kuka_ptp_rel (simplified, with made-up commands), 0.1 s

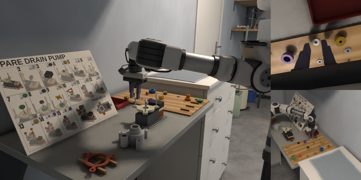R joints -24 101 93 97 80 86 36, 724 -218 38, 1 0 -100, 95 -30 1, 25. Torso joints 613. Base. Camera 419 858 363, 26 -93 -26, -96 -27 1

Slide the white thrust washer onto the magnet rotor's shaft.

PTP_REL {A1 -0.12, A2 -0.23, A3 0.28, A4 0.26, A5 0.29, A6 -0.31, A7 -0.11}
